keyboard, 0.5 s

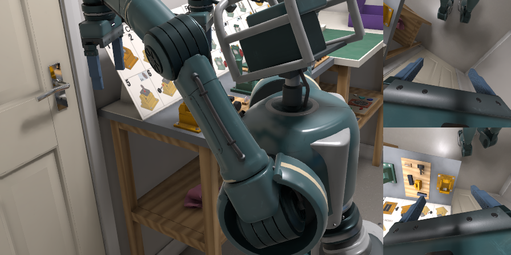R 9 388 1262, 0 100 0, -24 0 -97, 110. L -198 326 954, 0 100 0, -23 0 -97, 110. Base. Camera 621, -3 44 90, 100 6 0

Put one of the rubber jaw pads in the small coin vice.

B -74 -81 2.3
